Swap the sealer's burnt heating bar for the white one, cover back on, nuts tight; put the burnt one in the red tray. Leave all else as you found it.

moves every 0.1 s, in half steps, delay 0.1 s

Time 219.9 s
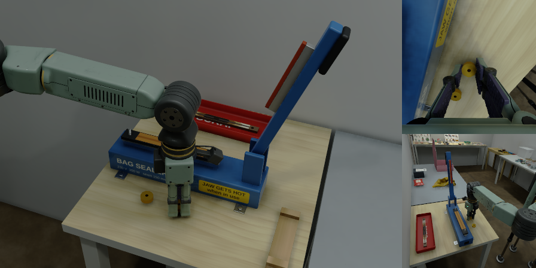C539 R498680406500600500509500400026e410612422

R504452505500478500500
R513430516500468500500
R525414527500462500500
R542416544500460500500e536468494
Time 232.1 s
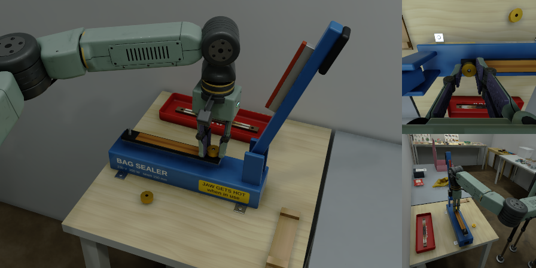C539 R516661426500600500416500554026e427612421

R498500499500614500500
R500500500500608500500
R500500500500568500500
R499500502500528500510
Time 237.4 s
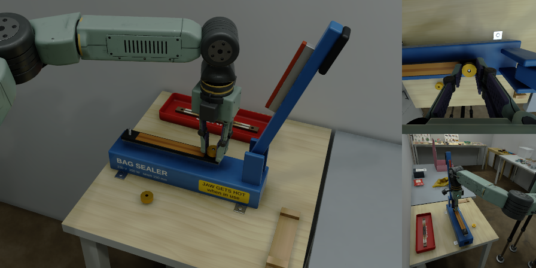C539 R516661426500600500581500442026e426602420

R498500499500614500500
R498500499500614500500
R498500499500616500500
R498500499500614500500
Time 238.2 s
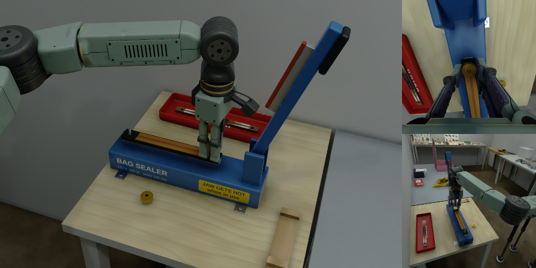C539 R516661426500600500435500424026e426608421

R498502499500614500500
R498502499500614500500
R498502499500614500500
R498502499500614500500
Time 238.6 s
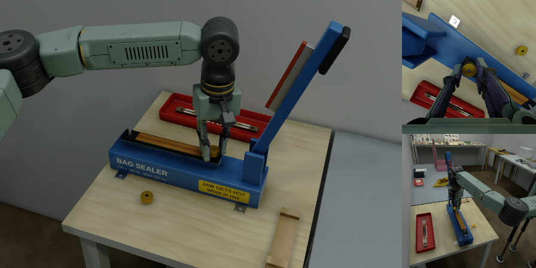C539 R516661426500600500400500495026e427610421

R500502500500616500500
R500502500500616500500
R499502502500616500500
R499502502500614500500e499516502
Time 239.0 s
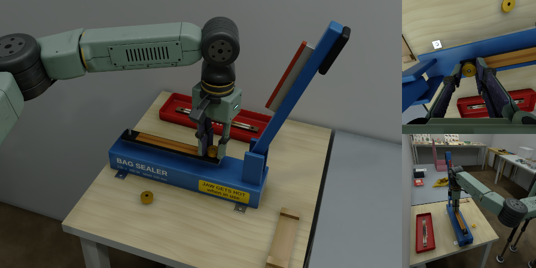C539 R516661426500600500429500571026e427612421

R500502500500604500500
R500502500500566500500
R500502500500530500510
hold
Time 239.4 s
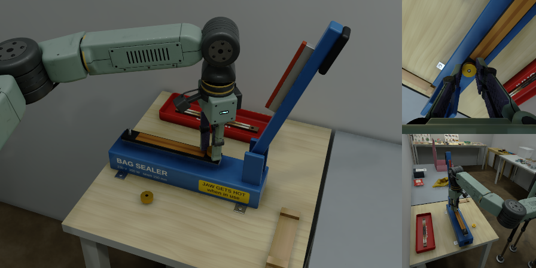C539 R516661426499600500473500596027e427614421

R500500500500502500500
hold
hold
hold
R500500500500454500500
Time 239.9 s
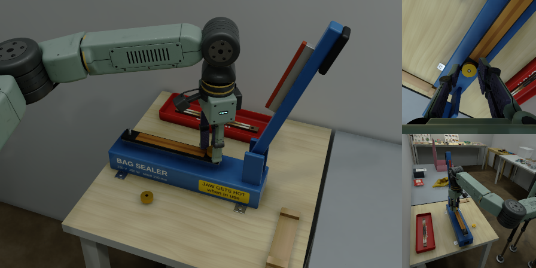C539 R516661426499600500474500596036e427614421

R500500500500408500500
R499500502500388500500
R500500500500388500500
R500500500500386500500
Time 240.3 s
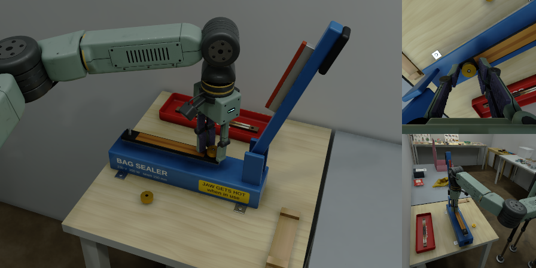C539 R516661426500600500422500563036e427612421

R500500500500386500500
R500500500500384500500
R500500500500388500500e496496499
R500500500500386500500
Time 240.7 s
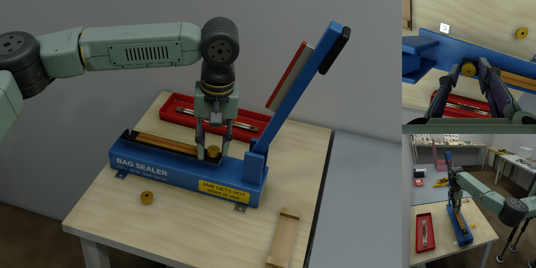C539 R516661426500600500401500485036e426610421

R500500500500386500500
R500498500500384500500
R500500500500384500500
R500500500500386500500
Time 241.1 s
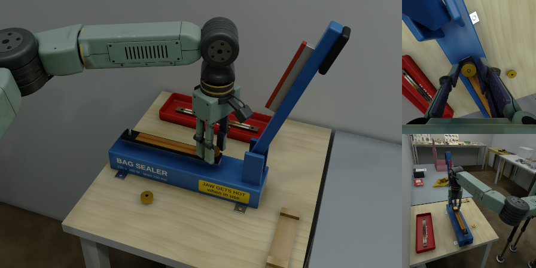C539 R516661426500600500444500417036e426608421

R500500500500388500500
R500500500500386500500
R500500500500384500500
R500500500500386500500e498492499
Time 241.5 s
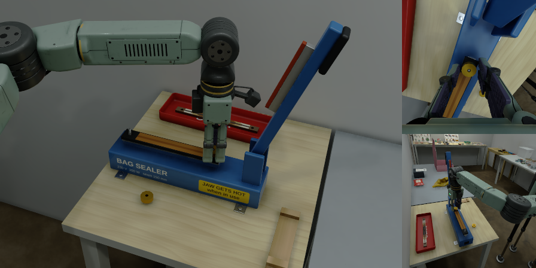C539 R516661426500600500523500403036e426605420

R500500500500388500500
R500500500500386500500
R500500500500384500500
R500500500500384500500
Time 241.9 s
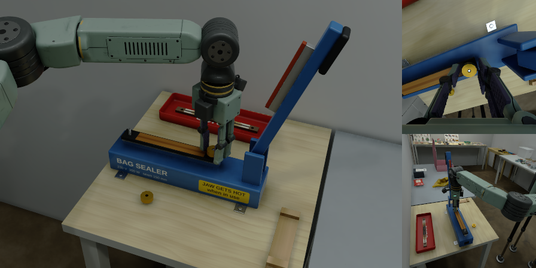C539 R516661426500600500587500450036e426602420

R500500500500386500500
R500500500500386500500
R501498498500386500500
R500500500500384500500
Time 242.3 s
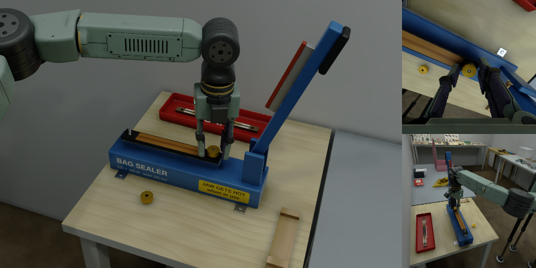C539 R516661426500600500595500531036e426598418

R500500500500386500500
R500500500500384500500
R500498500500394500483
R500500500500430500500
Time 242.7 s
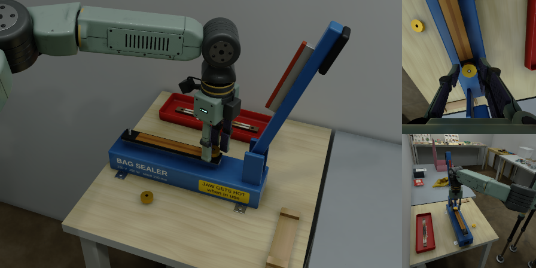C539 R516661426499600500542500591036e427593417

R500500500500472500500
hold
hold
R500500500500546500490
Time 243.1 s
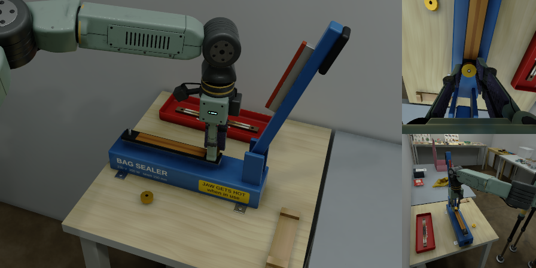C539 R516661426499600500522500598026e427592416

R500500500500592500500
R500500500498614499500
R500500500498614499500
R500500500500614500500
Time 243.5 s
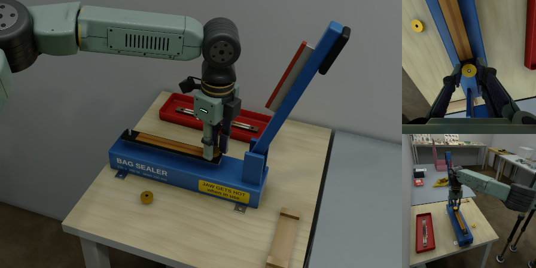C539 R516661426500600500575500566026e426596418

R500500500500612500500e497528508
R500500500500612500500
R500500500500616500500
R500500500500614500500
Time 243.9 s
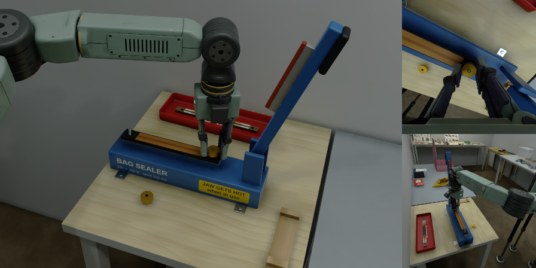C539 R516661426500600500600500491026e426601419

R500500500500616500500
R500500500500612500500
R500500500500614500500
R498500499500616500500
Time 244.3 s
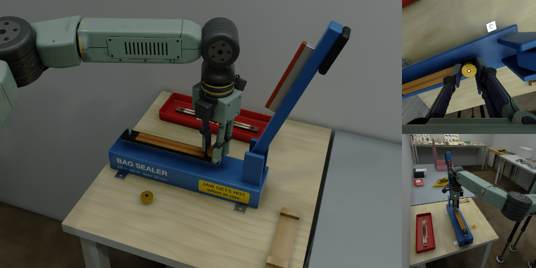C539 R516661426500600500560500420026e426604420

R498500499500614500500
R498500499500616500500
R498500499500614500500
R498500499500614500500
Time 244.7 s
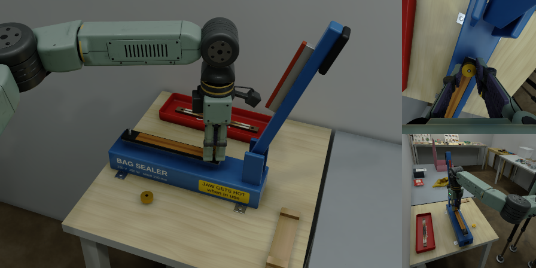C539 R516661426500600500482500402026e426607421

R498500499500616500500
R498500499500614500500
R498500499500616500500
R498502499500614500500
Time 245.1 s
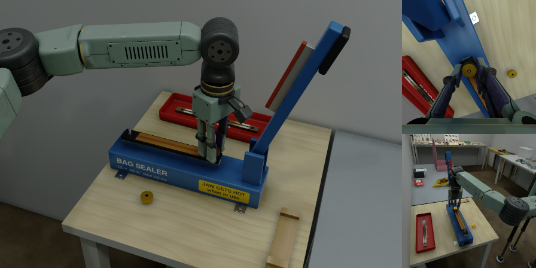C539 R516661426500600500415500447026e426610421

R498502499500612500500
R498502499500614500500
R498502499500616500500
R498502499500614500500
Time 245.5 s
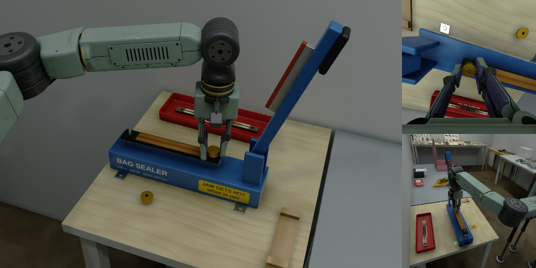C539 R516661426500600499403500525026e427612421

R499502502500616500500
R499502502500616500500
R500502500500606500500e502514501
R500502500500568500500
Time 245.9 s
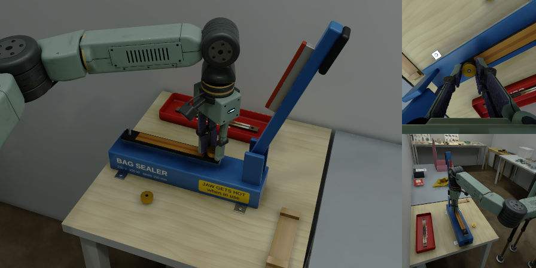C539 R516661426500600500454500589026e427613421

R500502500500528500510
R500502500500506500500
R499502502500502500500
hold
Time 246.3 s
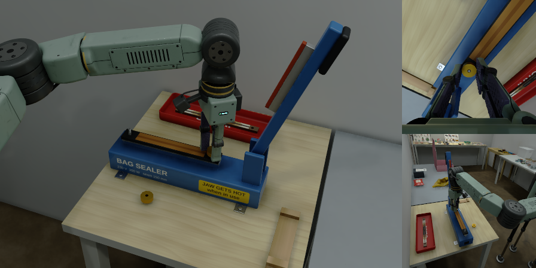C539 R516661426499600500474500597033e427614421

hold
hold
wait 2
R501498498500456500500
R501498498500410500500
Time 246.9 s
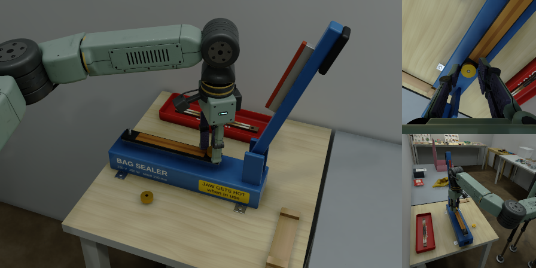C539 R516661426500600500463500593036e427614421

R500500500500390500500
R499500502500388500500
R500500500500390500500
R500498500500388500500
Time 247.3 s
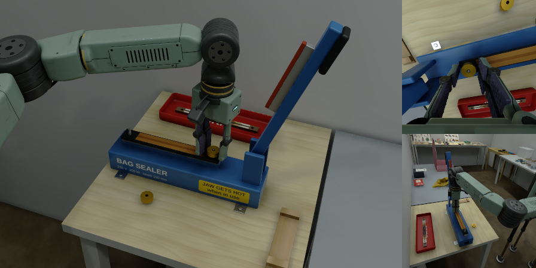C539 R516661426500600500408500539036e427612421

R500500500500386500500
R500500500500388500500e497500500
R500500500500390500500
R500500500500388500500
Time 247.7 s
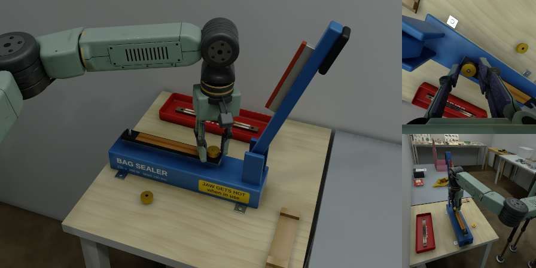C539 R516661426500600500408500461036e427611421

R500500500500386500500
R501498498500390500500
R500498500500388500500
R500500500500386500500
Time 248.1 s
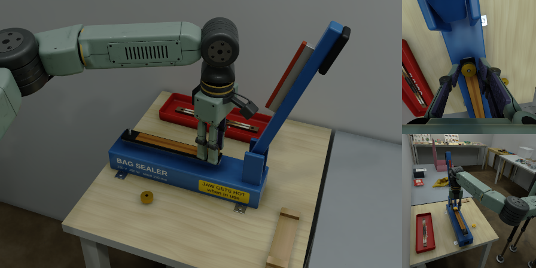C539 R516661426500600500466500406036e426608421

R500500500500388500500
R500500500500388500500
R500500500500390500500
R500500500500388500500
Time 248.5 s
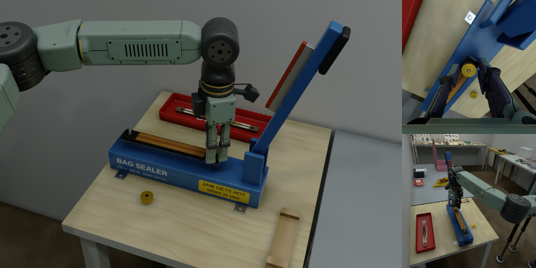C539 R516661426500600500544500410036e426605420

R500500500500386500500
R500500500500390500500
R500500500500388500500
R500498500500388500500
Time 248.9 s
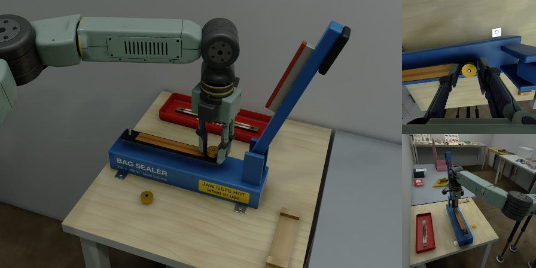C539 R516661426500600500595500470036e426601419

R500500500500388500500
R500500500500388500500
R500500500500390500500e501486496
R500498500500394500483
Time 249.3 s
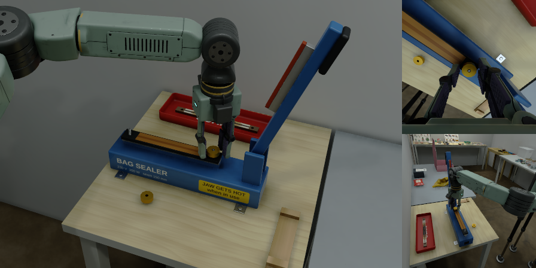C539 R516661426500600500588500548036e426598418

R500498500500432500500
R500500500500474500500
hold
hold
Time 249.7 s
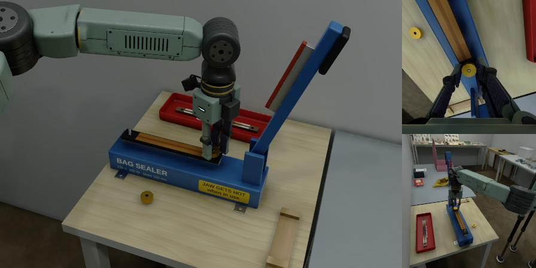C539 R516661426500600500569500573027e426596418

hold
hold
R500500500500544500490
R500502500500586500500
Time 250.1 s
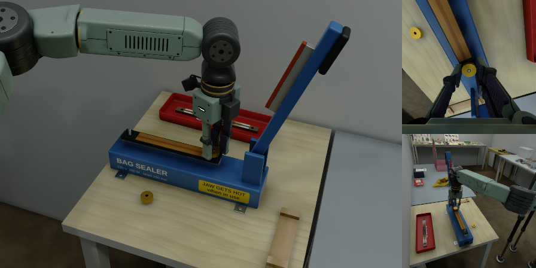C539 R516661426500600500577500564026e426597418

R500502500500606500500
R500502500500608500500
R500502500500608500500
R500502500500608500500
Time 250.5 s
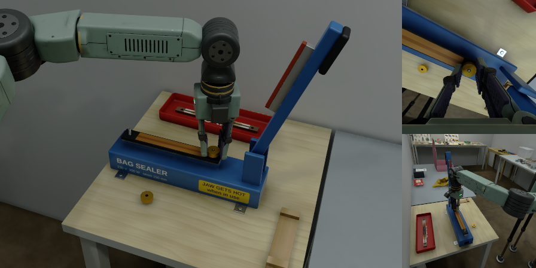C539 R516661426500600500600500492026e426600419

R500502500500608500500
R500502500500610500500
R500502500500610500500
R500502500500612500500
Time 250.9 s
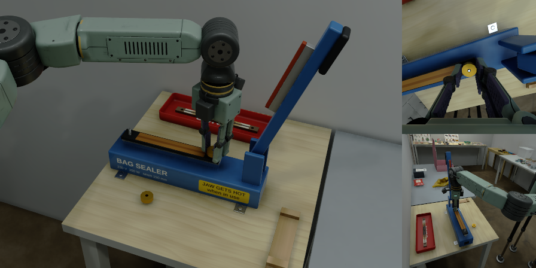C539 R516661426500600500564500423026e426604420

R500502500500608500500
R500502500500610500500
R498502499500610500500
R498502499500608500500
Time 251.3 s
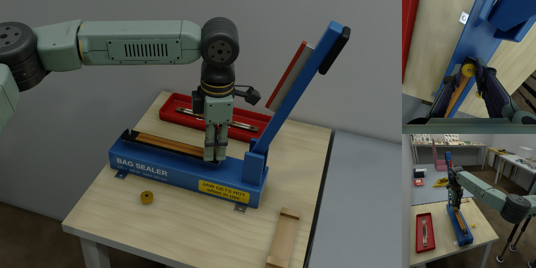C539 R516661426500600500491500400026e426607420

R498502499500610500500
R498502499500608500500e500518503
R498502499500608500500
R498502499500606500500
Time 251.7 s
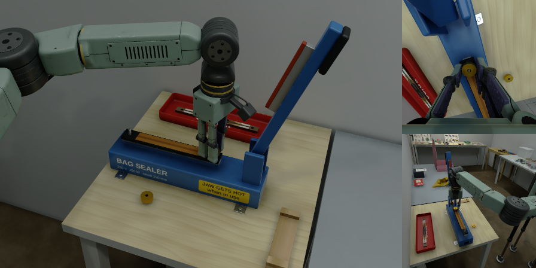C539 R516661426500600500423500437026e426610421

R498502499500592500500
R498502499500576500500
R498502499500556500500
R498502499500540500500
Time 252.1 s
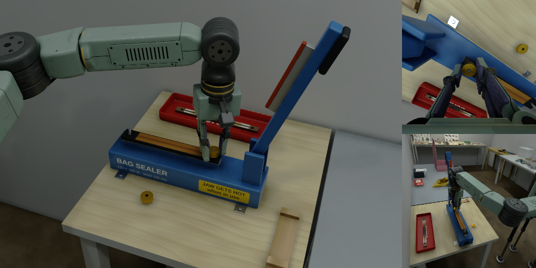C539 R516661426500600500401500487026e427611421

R498502499500522500500
R498502499500510500500
hold
hold
